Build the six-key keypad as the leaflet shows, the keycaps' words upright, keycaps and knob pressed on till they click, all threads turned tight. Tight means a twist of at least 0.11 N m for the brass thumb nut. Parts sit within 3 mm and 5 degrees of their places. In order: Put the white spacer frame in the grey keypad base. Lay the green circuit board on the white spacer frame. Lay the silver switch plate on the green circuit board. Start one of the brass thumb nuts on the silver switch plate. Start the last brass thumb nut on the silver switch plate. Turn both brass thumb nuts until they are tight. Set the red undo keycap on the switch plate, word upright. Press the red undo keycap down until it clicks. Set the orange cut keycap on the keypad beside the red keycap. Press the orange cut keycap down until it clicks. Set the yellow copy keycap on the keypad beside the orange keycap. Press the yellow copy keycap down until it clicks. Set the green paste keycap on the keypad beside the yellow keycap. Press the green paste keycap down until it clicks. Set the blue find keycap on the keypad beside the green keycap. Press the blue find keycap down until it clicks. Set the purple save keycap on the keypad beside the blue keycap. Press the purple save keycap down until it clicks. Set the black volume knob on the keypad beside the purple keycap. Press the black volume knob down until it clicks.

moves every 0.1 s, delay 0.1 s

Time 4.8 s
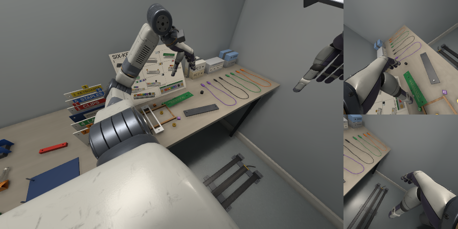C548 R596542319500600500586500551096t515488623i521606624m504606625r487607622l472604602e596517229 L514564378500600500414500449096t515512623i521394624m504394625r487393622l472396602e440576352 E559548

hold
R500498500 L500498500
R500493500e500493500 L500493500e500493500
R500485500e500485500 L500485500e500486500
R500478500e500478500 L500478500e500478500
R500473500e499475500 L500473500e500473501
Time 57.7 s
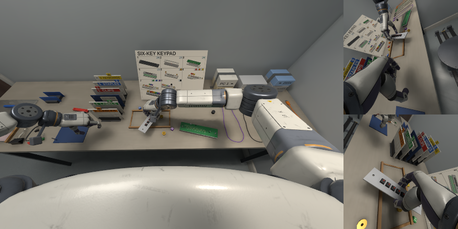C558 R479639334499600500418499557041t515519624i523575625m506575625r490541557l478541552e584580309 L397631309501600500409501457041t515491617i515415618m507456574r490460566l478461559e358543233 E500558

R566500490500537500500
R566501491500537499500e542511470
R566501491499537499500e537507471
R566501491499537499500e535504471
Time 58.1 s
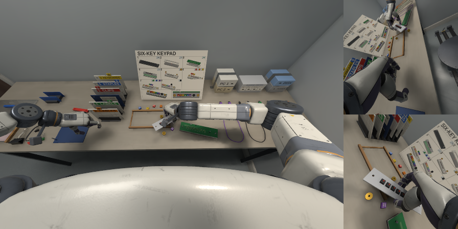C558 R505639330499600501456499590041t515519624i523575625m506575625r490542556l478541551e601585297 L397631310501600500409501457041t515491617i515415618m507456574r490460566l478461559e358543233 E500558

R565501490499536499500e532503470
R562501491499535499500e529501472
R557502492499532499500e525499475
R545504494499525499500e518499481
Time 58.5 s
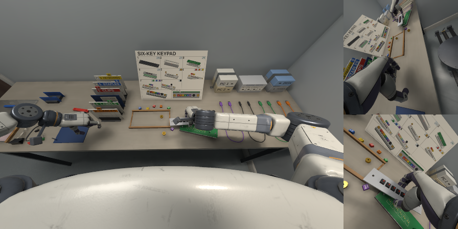C558 R529638327499600501503499600041t515519624i523575625m506575625r490542556l478541551e613585286 L397631310501600500409501457041t515491617i515415618m507456574r490460566l478461559e358543233 E500558

R531505496499517499500e512499487
R515505497499509499500
R506504499
hold
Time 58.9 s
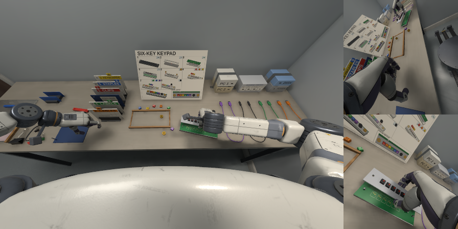C558 R540640325499600500523500597041t515519624i523575625m506575625r490542556l478541551e616585282 L397631309501600500409501458041t515491617i515415618m507456574r490460566l478461559e358543233 E500558

hold
hold
hold
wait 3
R499500496
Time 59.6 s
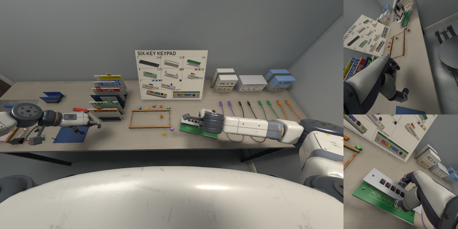C558 R541640325500600500523500597041t515519624i523575625m506575625r490542556l478541551e616585282 L397631309501600500409501458041t515491617i515415618m507456574r490460566l478461559e358543233 E500558

R498502492
R496504486500500499500
R496506483
R496505484500499499500
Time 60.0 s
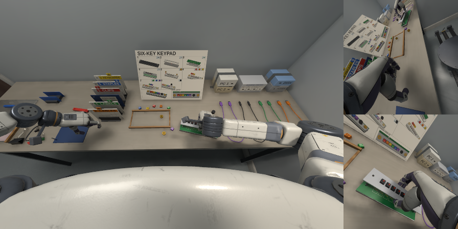C558 R539642320501600500523500597041t515519624i523575625m506575625r490542556l478541551e615587281 L397631309501600500409501458041t515491617i515415618m507456574r490460566l478461559e358543233 E500558

R497504489
R498503494
R499503498
R500502500
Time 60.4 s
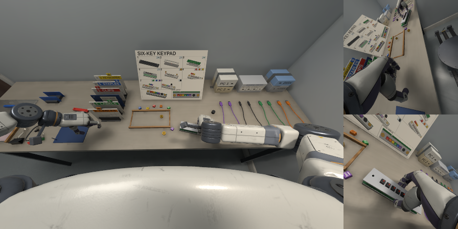C558 R538643317501600500523500597041t515519624i523575625m506575625r490542556l478541551e615589281 L397631309501600500409501458041t515491617i515415618m507456574r490460566l478461559e358543233 E500558

R500502500
R500502500
R500503500
R500504500
